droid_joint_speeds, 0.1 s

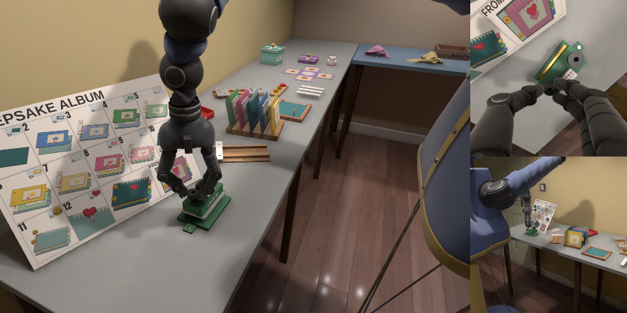R joints 114 4 -120 112 -56 12 -20, 609 120 93, 0 0 -100, -81 -58 0, 16, tips 0 -20 176, 15 18 178, -15 18 177. Torso joints 660. Base. Camera 303 552 509, 36 -77 -54, -90 -43 1

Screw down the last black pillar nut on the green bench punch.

[-0.12, 0.08, 0.14, -0.02, -0.17, -0.03, 1.83, 1.00, 0.000, 0.000, 0.000, 0.000, 0.000, 0.000, 0.000, 0.000, 0.000, 0.000, 0.000, 0.000, 0.00]
